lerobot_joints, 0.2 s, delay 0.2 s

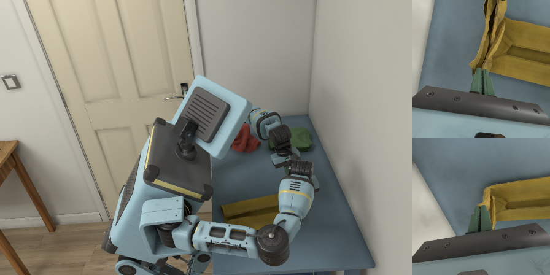R joints 125 25 -81 91 -90 85 -33, 568 -57 119, 13 22 -97, -98 -14 -16, 2. L joints 128 32 -85 101 89 -82 -14, 548 90 118, 19 -19 -97, -98 -13 -16, 2. Torso joints 320. Base. Camera 270 -1040 1157, -4 82 -57, 99 -2 -11
{"right_j1.pos": 124.9, "right_j2.pos": 25.2, "right_j3.pos": -81.4, "right_j4.pos": 91.2, "right_j5.pos": -89.7, "right_j6.pos": 84.9, "right_j7.pos": -32.8, "right_grip.pos": 2, "left_j1.pos": 128.0, "left_j2.pos": 32.2, "left_j3.pos": -85.5, "left_j4.pos": 101.2, "left_j5.pos": 89.5, "left_j6.pos": -82.4, "left_j7.pos": -13.6, "left_grip.pos": 2, "t1.pos": 319.7, "forward.pos": 0.0, "left.pos": 0.0, "turn_left.pos": 0.0}

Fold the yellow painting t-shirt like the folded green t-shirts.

{"right_j1.pos": 126.9, "right_j2.pos": 27.2, "right_j3.pos": -79.9, "right_j4.pos": 96.2, "right_j5.pos": -89.3, "right_j6.pos": 85.7, "right_j7.pos": -29.7, "right_grip.pos": 0, "left_j1.pos": 131.3, "left_j2.pos": 33.0, "left_j3.pos": -85.1, "left_j4.pos": 105.3, "left_j5.pos": 90.0, "left_j6.pos": -83.3, "left_j7.pos": -10.3, "left_grip.pos": 0, "t1.pos": 318.8, "forward.pos": 0.0, "left.pos": 0.2, "turn_left.pos": 0.0}
